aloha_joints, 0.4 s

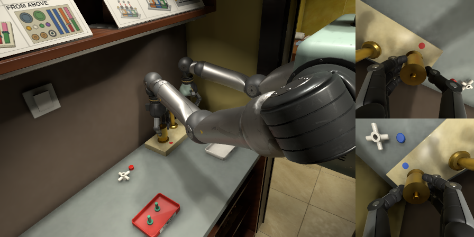R joints 52 -1 4 50 -25 -103 -38, 717 -217 91, -1 -2 -100, 49 87 -2, 44, tips 0 -29 145, 23 24 146, 0 33 147, -23 24 146. L joints 53 -16 -13 46 7 -101 -46, 694 17 94, -2 0 -100, -51 86 1, 45, tips 0 29 144, 23 -24 145, 0 -33 147, -23 -25 146. Torso joints 810. Base. Camera 13 564 664, 62 -60 -51, -73 -68 -9
[0.922, -0.277, -0.220, 0.796, 0.116, -1.760, -0.797, 0.36, 0.000, 0.029, 0.144, 0.023, -0.024, 0.145, 0.000, -0.033, 0.147, -0.023, -0.025, 0.146, 0.902, -0.021, 0.076, 0.875, -0.433, -1.799, -0.671, 0.35, 0.000, -0.029, 0.145, 0.023, 0.024, 0.146, 0.000, 0.033, 0.147, -0.023, 0.024, 0.146, 0.810, 0.000, 0.000, 0.000]

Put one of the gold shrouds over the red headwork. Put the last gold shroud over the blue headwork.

[0.917, -0.278, -0.220, 0.776, 0.115, -1.736, -0.792, 0.24, 0.000, 0.016, 0.141, 0.023, -0.021, 0.145, 0.000, -0.019, 0.144, -0.023, -0.021, 0.145, 0.896, -0.017, 0.068, 0.862, -0.433, -1.777, -0.672, 0.24, 0.000, -0.015, 0.141, 0.023, 0.019, 0.145, 0.000, 0.016, 0.143, -0.023, 0.020, 0.145, 0.810, 0.000, 0.000, 0.001]
